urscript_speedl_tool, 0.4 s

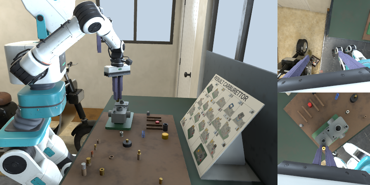R -102 335 997, 0 100 0, -79 0 -62, 14. L -278 137 1450, 0 100 0, 22 0 -98, 128. Base. Camera 455, 1 29 96, 100 -2 0

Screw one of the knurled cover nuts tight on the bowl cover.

speedl(in_tool([0.002, -0.001, 0.000, 0.00, 0.00, 0.79]), a=5) # right
rq_move(198) # right
speedl(in_tool([0.000, 0.000, 0.000, 0.00, 0.00, 0.00]), a=5) # left
rq_move(0) # left
set_base([0.000, 0.000, 0.000])
